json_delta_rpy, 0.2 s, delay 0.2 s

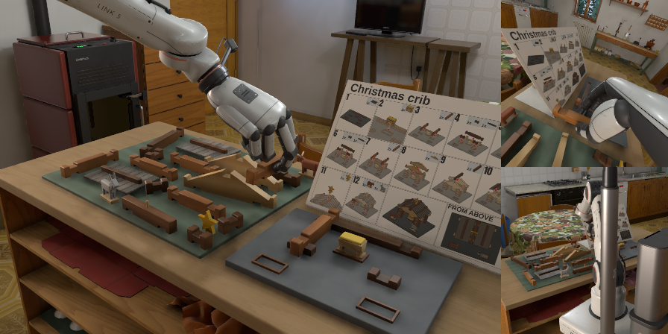R 586 -501 135, 30 -12 -95, -23 -97 5, 15, tips 21 47 177, 34 84 178, 9 83 178, -14 61 80, -31 59 72. Base. Camera -260 -804 502, 85 35 -39, 39 -92 1

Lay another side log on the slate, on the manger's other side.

{"arm": {"position": {"x": -17.6, "y": -44.3, "z": -5.2}, "rotation": {"roll": -0.1, "pitch": 0.2, "yaw": 0.3}, "grip": 0.01}}
